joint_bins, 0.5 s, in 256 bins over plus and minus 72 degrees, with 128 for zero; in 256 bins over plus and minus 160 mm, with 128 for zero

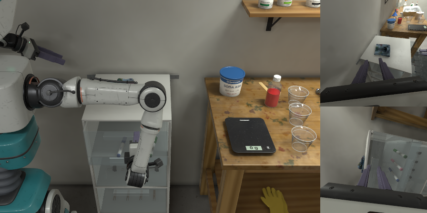R joints 149 89 104 106 85 97 -106, 215 -479 185, 99 5 -15, -15 -1 -99, 26. L joints 102 24 -97 107 -108 34 -145, 493 -130 404, 37 -73 -57, -89 -46 1, 40. Torso joints 360. Camera -826 -576 1095, 81 0 -58, 0 -100 0

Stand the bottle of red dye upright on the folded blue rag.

116 140 117 115 120 150 127 0 128 128 128 128 128 128 128 80 128
